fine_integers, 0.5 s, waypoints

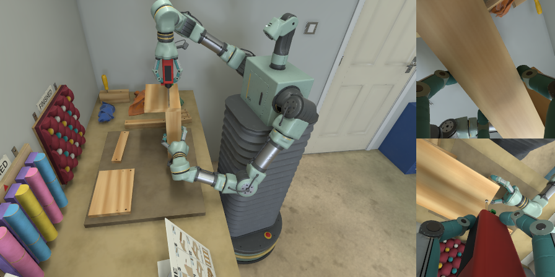R 475 -93 465, -1 -1 -100, 17 99 -1, 38, tips 0 -23 146, 26 15 146, -24 13 145. L 446 -80 168, -17 -98 0, 98 -17 0, 83, tips 0 56 147, 38 -27 146, -38 -26 147. Base. Camera 653 827 900, -30 -72 -63, -94 33 6
47546,-9311,46463,-2683,-31240,88,3797,0,-2298,14566,2646,1492,14588,-2428,1313,14546,44580,-8038,16767,13375,11219,-13360,8264,0,5564,14656,3810,-2650,14648,-3753,-2644,14657,0,0,0

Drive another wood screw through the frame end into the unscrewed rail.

47656,-9355,45128,-2770,-31128,151,2345,0,1391,12173,-1863,-1069,10991,1880,-1059,11055,44664,-8049,16755,13366,11222,-13353,6725,0,5061,14657,3819,-2325,14667,-3793,-2327,14692,-4,-6,0
